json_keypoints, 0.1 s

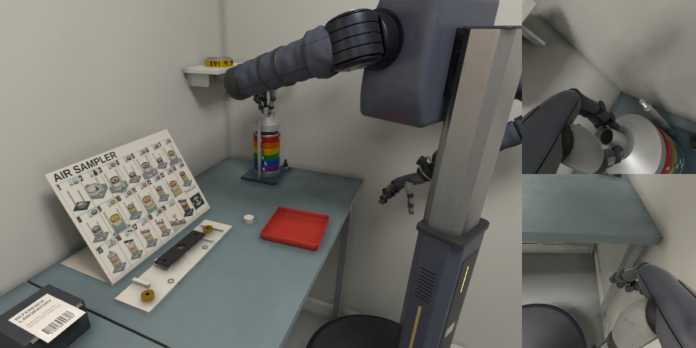R 150 -202 -13, -7 37 -93, 100 -3 -8, 96, tips 15 -12 123, 21 106 124, 4 106 125, -13 107 122, -28 104 102. L 625 7 277, 0 0 -100, -100 5 0, 17, tips 15 -29 124, 24 -61 125, 6 -62 125, -10 -43 56, -22 -42 51. Camera -404 827 572, 73 -56 -40, -61 -79 -1
{"right": {"points": [158.2, -246.0, 98.3, 92.2, -200.0, -8.0, 207.8, -203.0, -17.7], "thumb": [14.9, -12.1, 123.1], "index": [21.1, 105.7, 124.2], "middle": [4.0, 106.4, 125.3], "ring": [-12.5, 106.7, 121.6], "little": [-28.2, 104.4, 102.2]}, "left": {"points": [625.0, 6.6, 396.9, 606.0, 7.9, 276.9, 643.2, 6.0, 276.8], "thumb": [15.5, -29.3, 124.2], "index": [24.0, -61.2, 125.3], "middle": [6.3, -61.9, 125.4], "ring": [-10.0, -42.7, 55.9], "little": [-21.8, -41.7, 51.1]}}

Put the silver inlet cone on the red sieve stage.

{"right": {"points": [158.1, -245.7, 98.4, 92.2, -199.7, -7.9, 207.7, -202.7, -17.6], "thumb": [14.9, -12.0, 123.1], "index": [21.1, 105.6, 124.3], "middle": [3.9, 106.3, 125.3], "ring": [-12.6, 106.7, 121.6]}, "left": {"points": [623.8, 8.1, 391.7, 613.3, 8.2, 271.7, 636.0, 7.1, 271.8], "thumb": [16.5, -46.0, 119.2], "index": [22.6, -53.6, 123.0], "middle": [5.9, -52.9, 121.5], "ring": [-10.1, -43.0, 55.7], "little": [-21.5, -41.7, 51.0]}}
